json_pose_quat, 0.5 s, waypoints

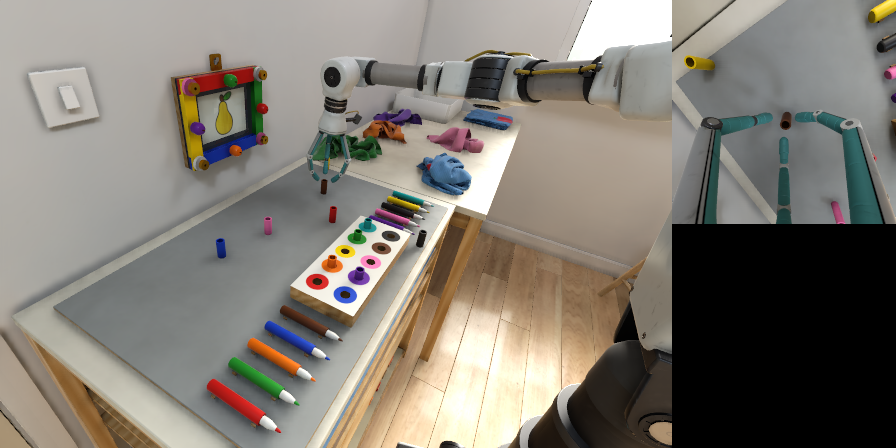R 695 -435 68, 8 -3 -100, -53 85 -7, 40, tips 0 -27 199, 23 13 199, -23 13 199. Base. Camera 234 390 529, 37 -75 -56, -86 -50 9
{"arm": {"position": [0.695, -0.435, 0.068], "rotation": [0.033, -0.277, 0.960, -0.027], "gripper": 0.040, "thumb": [0.000, -0.027, 0.199], "index": [0.023, 0.013, 0.199], "middle": [-0.023, 0.013, 0.199]}, "base": [0.000, 0.000, 0.000]}

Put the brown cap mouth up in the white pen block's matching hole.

{"arm": {"position": [0.695, -0.434, 0.048], "gripper": 0.024, "thumb": [0.000, -0.017, 0.198], "index": [0.012, 0.007, 0.198], "middle": [-0.013, 0.008, 0.198]}}
